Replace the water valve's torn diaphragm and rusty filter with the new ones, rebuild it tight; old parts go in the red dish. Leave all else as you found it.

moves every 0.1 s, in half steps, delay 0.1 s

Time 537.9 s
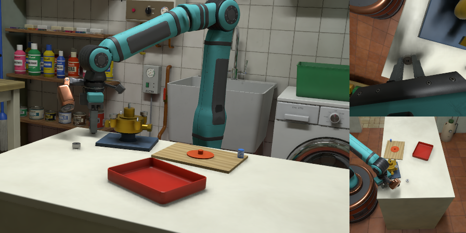C512 R437585583499600500529500404023

hold
hold
R502494501
R502480501500508500500
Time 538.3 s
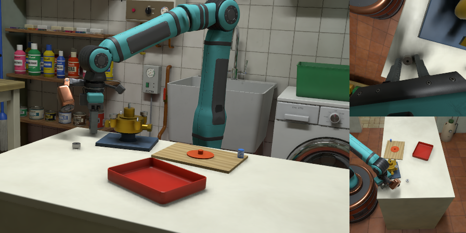C512 R437585583499600500529500404035

R502458501500522500500
R504422501500554500500
R509388498500584500500
R519362493500606500500
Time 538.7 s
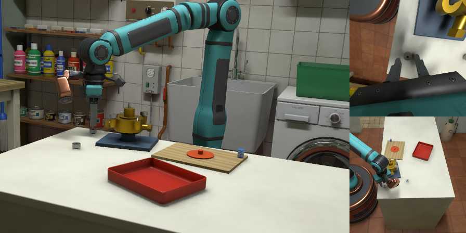C512 R437577583500600500510500400035

R536358487500612500500
R563384476500612500500
R588420468500610500500
R611458458500606500500
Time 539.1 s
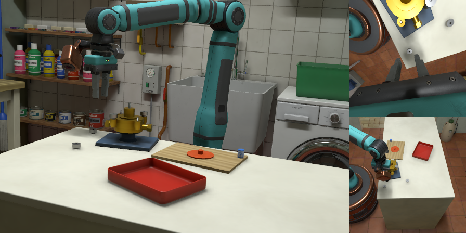C512 R445554580499600500445500417035

R624482454502604499500
R625496452500600497500
R621500455499600497500
R606506460498600499500
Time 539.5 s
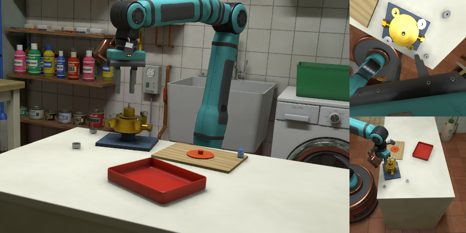C512 R466550572499600501406500466035

R579516470500606500500
R550522482500596498500
R524518493500562498500
hold
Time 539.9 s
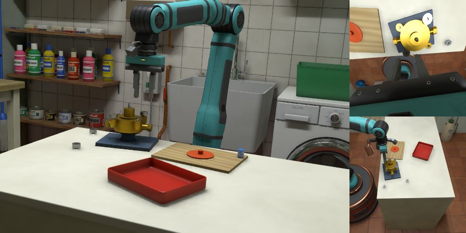C512 R478553567499600501402499521035

R502500501
R501498502499500498500
hold
hold
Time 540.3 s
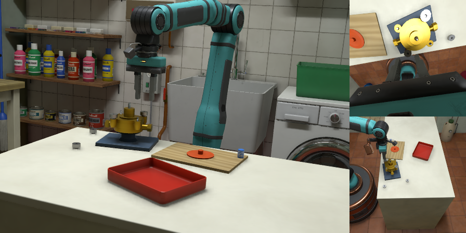C512 R479554566500600501405500532035

R501510502
R503522501
R503540501
R503550501
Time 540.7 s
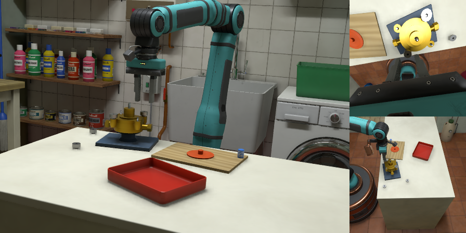C512 R479556566500600501405500532035

R501546502
R501536502
hold
R501506502
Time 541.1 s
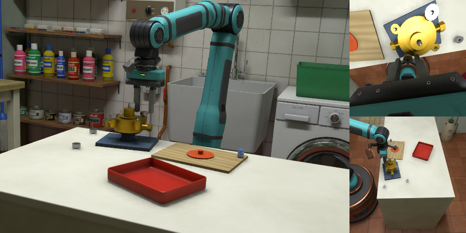C512 R479564566500600501405500532035

hold
hold
R500498500500456500466
R500498500500410500500
R501498502500374500500
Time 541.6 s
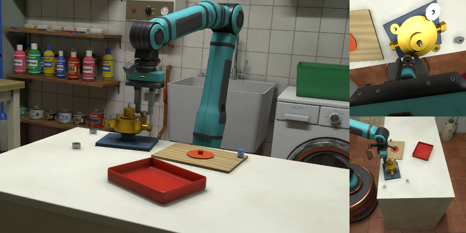C512 R479565566500600501404500527024

R500498500498368500500
R502498500498366500500
R502498501498368499500
R502498501500368500500
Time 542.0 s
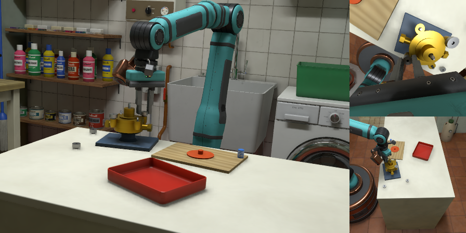C512 R479564566500600501413500451023

R502498501500368500500
R501498502500368500500
R501498502500368500500
R500498502500368500500
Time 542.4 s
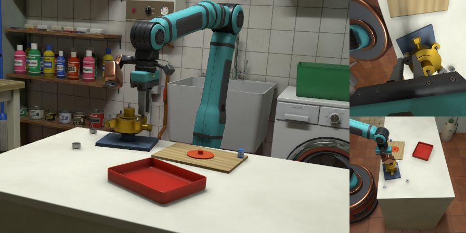C512 R479564566500600500476500403023

R500498500500368500500
R502498500500368500500
R502498501500368500500
R502498501500368500500
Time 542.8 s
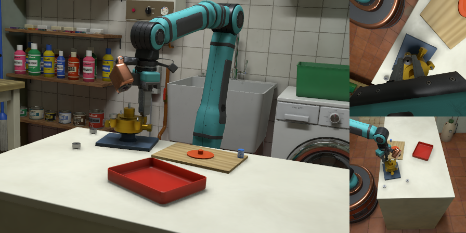C512 R479564566499600500554500416023

R501498501500368500500
R501498502500368500500
R501498502500368500500
R500498502500368500500
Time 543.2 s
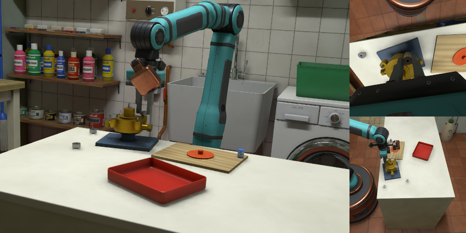C512 R479564566499600500596500471023

R500498500500366500500
R502498500500366500500
R502498501500368500500
R502498501500368500500
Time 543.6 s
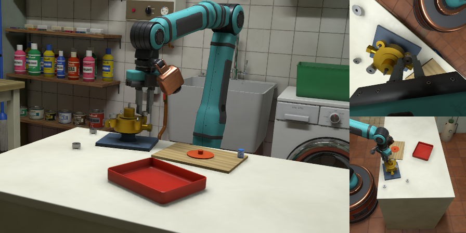C512 R479564566500600499581500559023

R501498501500368500500
R501498502500368500500
R501498502500368500500
R500498502500368500500
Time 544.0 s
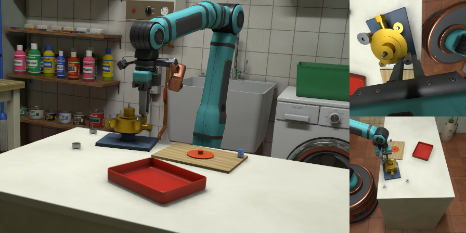C512 R479564566500600500513500599023

R500498500500368500500
R502498501500388500500
R502498501500430500500
hold
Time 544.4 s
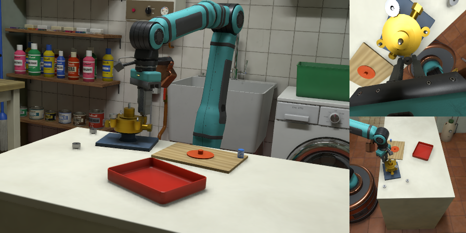C512 R479564566501600500438500579023

hold
hold
R501498501500546500510
R501498501500592500508
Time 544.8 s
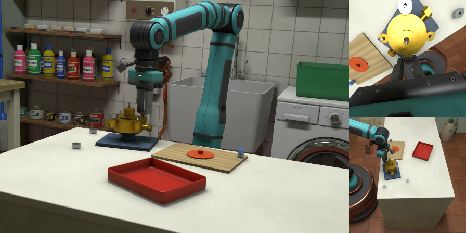C512 R479564566501600500429500570023

R501498501500626500500
R502498501500632500500
R499498502500632500500
R500498502500632500500
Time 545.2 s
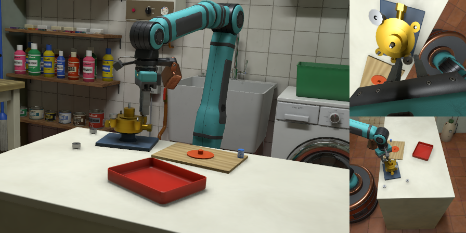C512 R479564566500600500485500599031

R500498502500632500500
R502498501500632500500
R501498502500632500500
R501498502500632500500
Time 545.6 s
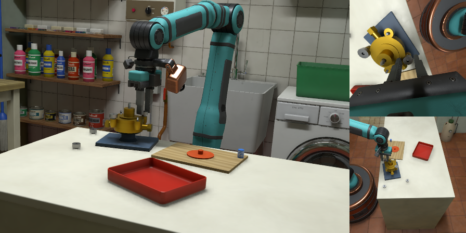C512 R479564566500600500561500579031

R502498501499632502500
R502498501499632502500
R501498503499632502500
R500498502500632500500
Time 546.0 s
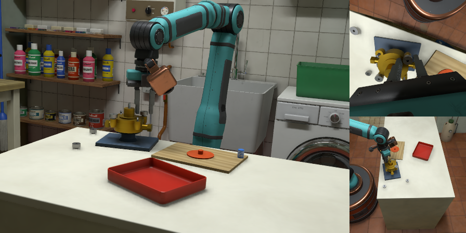C512 R479564566500600500600500510031

R500498502500632500500
R501498502500634500500
R501498502500634500500
R501498501499632501500
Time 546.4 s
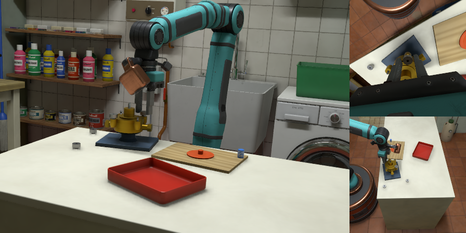C512 R479564566500600500575500434031

R502498501500632503500
R502498501501632503500
R502498500500632500500
R500498500500632500500
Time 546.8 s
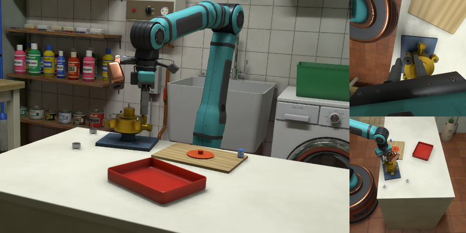C512 R479564566500600500503500400031

R500498502500632500500
R501498502500632500500
R501498502500632500500
R501498501500632500500
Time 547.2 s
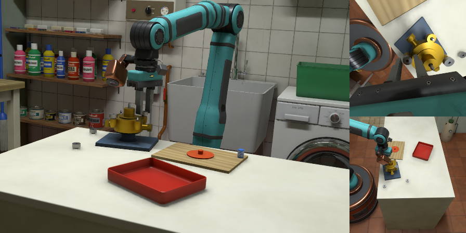C512 R479564566500600500429500429031

R502498501500632500500
R502498501500632500500
R502498502500612500500
R500498502500570498500
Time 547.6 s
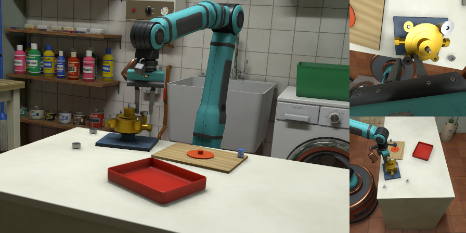C512 R479564566500600500400500493031

hold
hold
hold
R503498501500454500469
